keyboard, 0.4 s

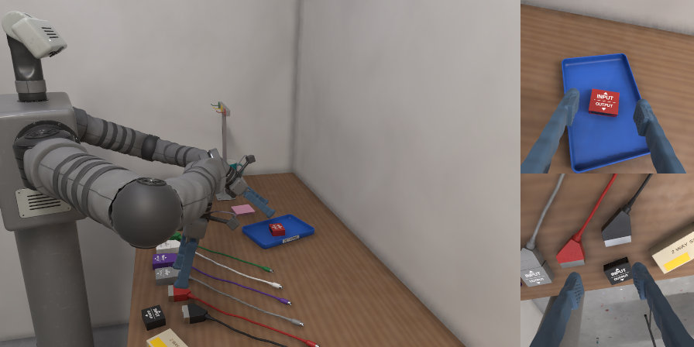R -183 548 838, -25 97 -7, 24 0 -97, 66. L 30 558 1259, 71 68 17, 23 0 -97, 74. Camera 663, 1 33 95, 100 -2 0

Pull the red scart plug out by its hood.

L> a4 r13 s1
